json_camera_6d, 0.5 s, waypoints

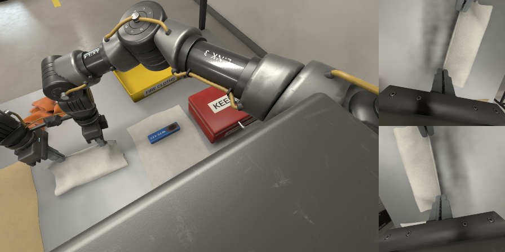R -322 59 629, -6 65 76, -43 -70 57, 2. L -452 112 601, 19 55 81, 45 69 -57, 2. Base. Head -31 61. Camera 642, 0 -48 -87
{"right": {"position": [-0.322, 0.059, 0.629], "rotation": [-0.899, 0.295, -0.325, -0.435, -0.698, 0.569], "gripper": 0.002}, "left": {"position": [-0.452, 0.112, 0.601], "rotation": [0.872, -0.476, 0.114, 0.450, 0.688, -0.570], "gripper": 0.002}, "base": [0.000, 0.000, 0.000], "head": [-0.543, 1.065]}

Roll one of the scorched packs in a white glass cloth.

{"right": {"position": [-0.324, 0.071, 0.662], "rotation": [-0.898, 0.296, -0.326, -0.436, -0.697, 0.569], "gripper": 0.000}, "left": {"position": [-0.456, 0.124, 0.634], "rotation": [0.872, -0.475, 0.115, 0.450, 0.689, -0.568], "gripper": 0.000}, "base": [0.000, 0.000, 0.000], "head": [-0.543, 1.065]}
